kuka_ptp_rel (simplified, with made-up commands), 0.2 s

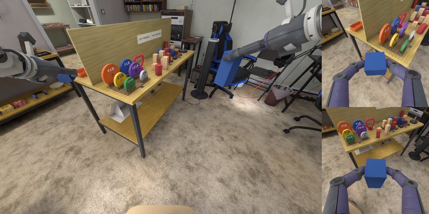R joints 154 52 -111 114 -55 10 -135, 488 -232 310, 72 38 -58, 47 -88 0, 37, tips 0 -27 146, 0 27 147. L joints 148 50 -117 125 -75 -20 -100, 511 354 236, 82 16 -55, 18 -98 0, 37, tips 0 27 146, 0 -27 146. Torso joints 366. Base. Head 0 41. Camera 120 -2 422, 75 0 -66, 0 -100 0

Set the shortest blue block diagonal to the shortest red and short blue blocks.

R: GRIP(22.1)
L: GRIP(22.3)
SET_base({forward 3.2, left -63.7, turn_left 3.19})
